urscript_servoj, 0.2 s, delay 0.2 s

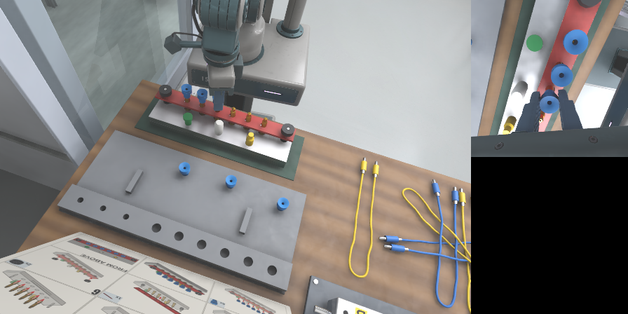R joints -1 0 -1 137 0 44 73, 363 2 87, 0 0 -100, -96 -29 0, 22. Torso joints 474. Camera 812 80 588, -53 -2 -85, -18 98 9
servoj([-0.0202, -0.0059, -0.0155, 2.3885, 0.0039, 0.7632, 1.2765])
rq_move(203)
set_torso([0.474])

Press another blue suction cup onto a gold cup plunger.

rq_move(171)
